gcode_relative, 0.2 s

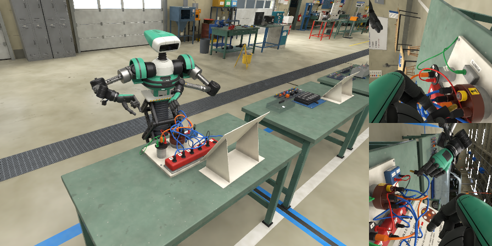R 505 -357 302, 66 40 -63, -42 90 12, 15, tips 15 26 124, 15 69 125, 6 43 74, -10 40 66, -21 39 59. L 445 -63 209, 62 12 -77, -22 97 -2, 2, tips 21 -34 124, 16 -58 126, 7 -46 63, -10 -43 56, -22 -42 51. Base. Camera 1724 -690 917, -77 41 -48, 45 89 4

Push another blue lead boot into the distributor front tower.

T1 G91 G1 X0.0 Y0.0 Z0.0 A0.0 B0.0 C0.0 S15.3
T2 G91 G1 X21.7 Y-23.4 Z-13.5 A2.2 B-9.2 C-0.3 S0.0
T2 M100 (thumb) -1.7 0.8 0.0
